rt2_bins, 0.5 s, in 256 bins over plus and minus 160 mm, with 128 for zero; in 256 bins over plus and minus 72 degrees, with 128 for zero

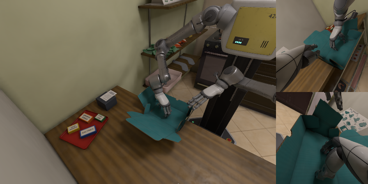R 474 -295 878, 1 0 -100, 39 92 1, 68, tips 12 7 134, 25 92 135, 6 92 135, -11 93 131. L 384 -89 995, 12 -7 -99, -88 46 -14, 39, tips 30 -104 101, 29 -154 106, 4 -165 110, -19 -154 109. Base. Camera 1059 24 1599, -56 -54 -63, -65 75 -7

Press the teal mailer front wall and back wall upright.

0 128 128 128 128 128 128 92 128 128 128 128 128 128 128 128 128 128 128 128 163 91 131 129 133 164 159 128 127 127 128 128 128 128 128 128 128 128 128 128 128 128
